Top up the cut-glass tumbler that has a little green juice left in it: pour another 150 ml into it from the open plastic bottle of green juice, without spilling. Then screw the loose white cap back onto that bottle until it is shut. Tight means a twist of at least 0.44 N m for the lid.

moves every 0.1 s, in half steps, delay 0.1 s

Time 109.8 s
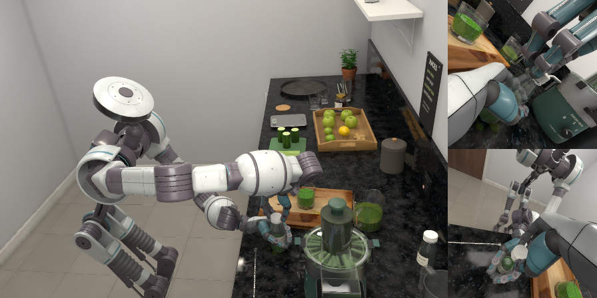C528 R521732542500600499422500562030t522530653i530584655m506578653e443658500 L526757531546522414412499452000t521457651i530431652m506441651e445794663

R503504501502558499500e458518453
R502502499502554499500
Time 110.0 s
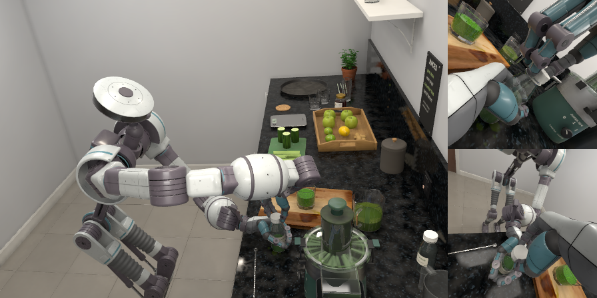C528 R521732542500600499437501578030t522530653i530584655m506578653e439659496 L526757531546522414412499453000t521457651i530431652m506441651e445794663

R501502497502548499500
R499502498502544499500
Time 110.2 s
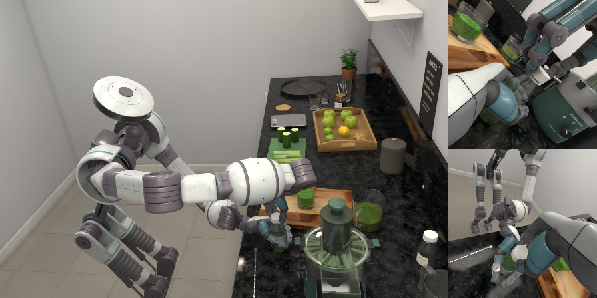C528 R522732542499600499452500588030t519530653i530583655m506579654e435660492 L526757531546521414412499453000t521457651i530431652m506441651e445794663

R501502502502542499500e462510466
R502502499501534497500t512537488
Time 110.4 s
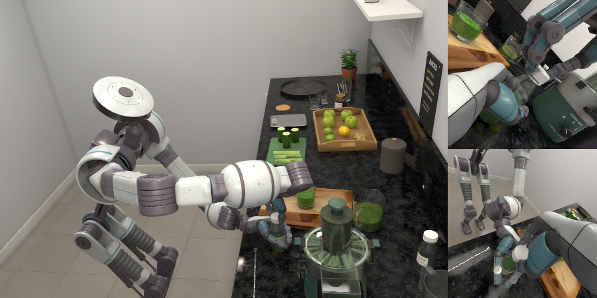C528 R521732542499600499466500594030t516531653i531583654m506580654e432660489 L526757531545522413411499454000t521457651i530431652m506441651e446794663

R502502499501522497500
R502502499502514499500
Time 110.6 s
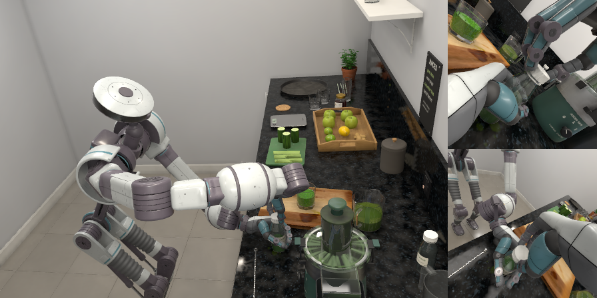C528 R521732542500600500476500597030t515531653i531582654m506580654e428662486 L526757531545522413411499454000t521457651i530430652m506441651e446794663

R503502501502512499500t516537488i498476492 L500502500
R503502501500512500500
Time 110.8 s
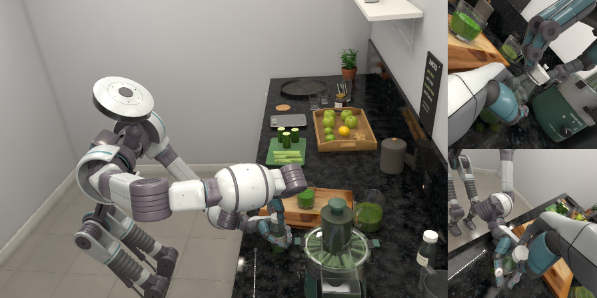C528 R521732542500600500479500598030t515531653i531582654m506580654e427662485 L526757531545522413411499454000t521457651i530430653m506441651e446794663

R502502499500512500500
R502502499500510500500t517537487m500488496
